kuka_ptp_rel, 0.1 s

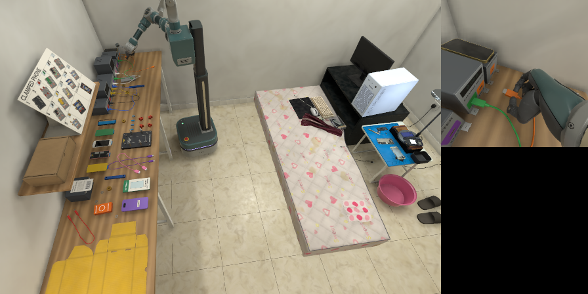R joints 91 71 -126 97 -141 76 -21, 488 -515 36, 37 -15 -92, -23 -97 7, 4, tips 19 33 106, 19 59 109, 6 45 62, -11 43 55, -22 42 50. Torso joints 701. Base. Camera 189 1653 1305, -16 -58 -80, -96 27 -1

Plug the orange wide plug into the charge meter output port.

PTP_REL {A1 -0.33, A2 -0.63, A3 0.10, A4 -1.04, A5 -0.18, A6 -1.06, A7 -0.68}
GRIP(0.0)
